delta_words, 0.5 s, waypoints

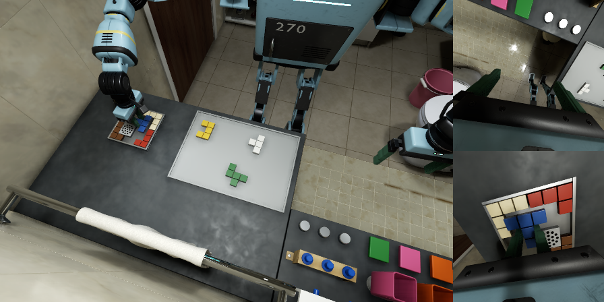R -358 765 511, 0 100 0, -32 0 -95, 24. L 423 551 231, 0 100 0, -98 0 21, 110. Base. Camera 803, -2 90 44, 100 2 0

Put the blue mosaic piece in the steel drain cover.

R right 2 down 11 near 1 close 11 L right 0 B500500500
